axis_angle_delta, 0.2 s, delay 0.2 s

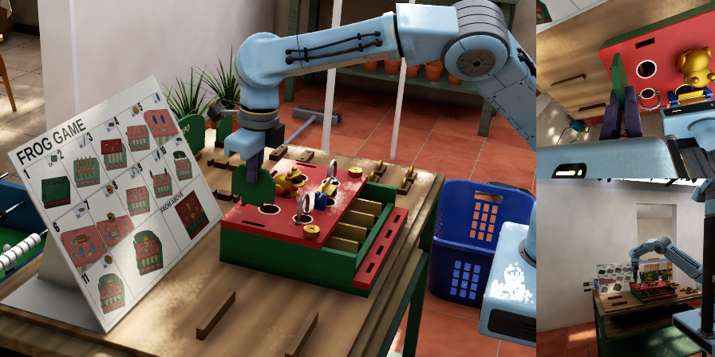R 583 298 175, 1 0 -100, -9 -100 0, 6. Camera 147 1438 730, 31 -85 -42, -93 -36 5

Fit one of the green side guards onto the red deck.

position: -1.0 2.3 -1.4; rotation: -0.06 0.09 0.99 4.5; gripper: 0.0
